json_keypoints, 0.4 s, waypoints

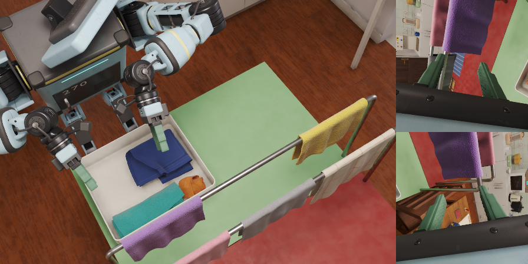R 575 -155 1265, 80 14 -58, 59 -1 81, 56. L 583 60 1266, 80 -19 -56, -57 1 -82, 56. Base. Camera 1148 -119 2372, -43 23 -87, 53 85 -4
{"right": {"points": [479.0, -171.7, 1334.3, 553.1, -154.2, 1234.0, 597.5, -154.9, 1295.5]}, "left": {"points": [486.7, 81.9, 1333.4, 561.6, 60.1, 1234.6, 605.0, 59.0, 1296.9]}, "base": [0.0, 0.0, 0.000]}

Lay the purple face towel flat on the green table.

{"right": {"points": [620.4, -128.7, 1347.3, 667.6, -118.6, 1231.0, 726.0, -119.6, 1279.4]}, "left": {"points": [628.2, 50.6, 1340.6, 676.1, 38.1, 1224.9, 734.0, 36.5, 1273.9]}, "base": [0.0, -0.2, 0.000]}
